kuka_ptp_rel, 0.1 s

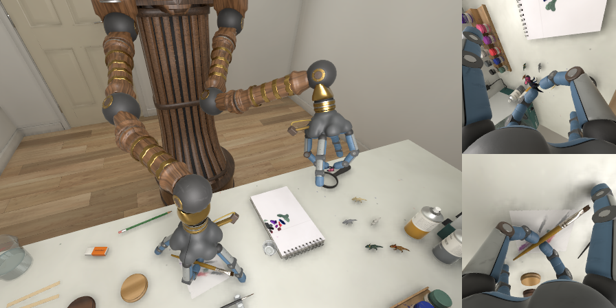R joints 10 67 -59 41 47 -88 61, 921 -158 7, 9 -6 -99, 80 -60 11, 8, tips 0 -13 164, 127 0 171, 0 14 164, -129 0 170. L joints -35 59 61 98 -38 -94 -5, 854 298 180, 51 4 -86, -69 -57 -44, 12, tips 0 15 163, 132 0 168, 0 -17 163, -132 0 168. Torso joints 225. Camera 1200 -172 650, -71 27 -65, 35 94 1

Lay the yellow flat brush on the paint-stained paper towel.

R: PTP_REL {A1 0.01, A2 0.05, A3 0.03, A4 0.03, A5 0.01, A6 -0.08, A7 0.00}
R: GRIP(12.2)
R: SET_thumb({thumb_x 0.0, thumb_y -1.0, thumb_z -0.1})
R: SET_middle({middle_x 0.0, middle_y 1.0, middle_z -0.4})
L: PTP_REL {A1 -0.02, A2 -0.01, A3 0.00, A4 -0.10, A5 0.00, A6 0.08, A7 0.08}
L: GRIP(0.0)
